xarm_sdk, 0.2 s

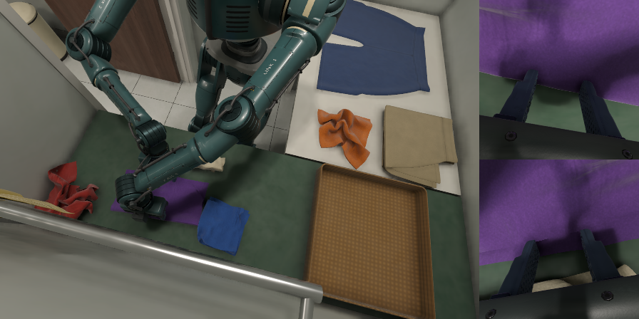R 490 -4 797, 28 11 -96, 35 -94 0, 48. L 611 39 803, 15 6 -99, -33 94 0, 48. Base. Camera 571 290 1530, -33 -13 -93, -48 88 5
right.set_servo_cartesian([489.9, -4.2, 797.2, -179.8, -17.2, 20.2])
right.set_gripper_position(368)
left.set_servo_cartesian([611.3, 38.7, 802.6, 179.9, 9.5, -160.9])
left.set_gripper_position(367)
base.move(0.0, 0.0, 0.0)

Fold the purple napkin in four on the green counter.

right.set_servo_cartesian([490.0, -4.1, 792.9, -179.8, -17.1, 20.3])
left.set_servo_cartesian([610.7, 39.8, 798.8, 179.7, 9.3, -160.8])
base.move(0.0, 0.1, 0.0)
